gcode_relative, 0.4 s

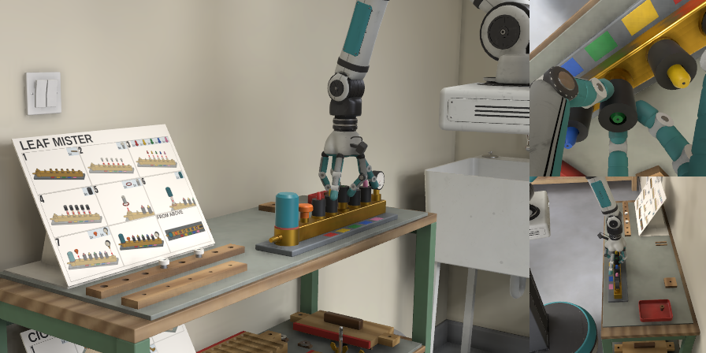R 466 -123 108, 0 0 -100, 98 -18 0, 25, tips 0 -20 145, 102 -33 139, 13 16 146, -12 18 145, -102 -33 138. Camera -163 1670 441, 42 -89 -16, -90 -43 1

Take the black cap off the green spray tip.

G91 G1 X13.4 Y-2.5 Z47.8 A0.0 B0.0 C0.0 S10.1
M100 (thumb) 0.0 0.2 1.2
M100 (index) -4.5 1.1 2.1
M100 (little) 6.6 2.1 3.3
